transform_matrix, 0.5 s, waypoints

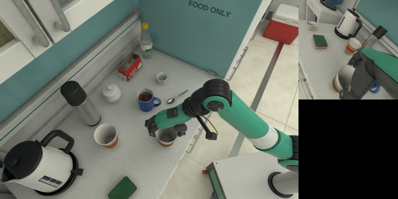R 608 -252 112, 0 0 -100, 97 -26 0, 80, tips 22 8 153, 30 109 155, 6 110 155. Camera 686 -14 748, -5 -53 -85, -98 18 -6
matrix: 0.257 0.966 -0.002 0.608 0.966 -0.257 0.002 -0.252 0.001 -0.002 -1.000 0.112; gripper: 0.080; thumb: 0.022 0.008 0.153; index: 0.030 0.109 0.155; middle: 0.006 0.110 0.155

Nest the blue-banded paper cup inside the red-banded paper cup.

matrix: 0.255 0.967 -0.004 0.608 0.967 -0.255 0.000 -0.252 -0.001 -0.004 -1.000 0.147; gripper: 0.062; thumb: 0.022 0.017 0.154; index: 0.030 0.102 0.155; middle: 0.006 0.105 0.155
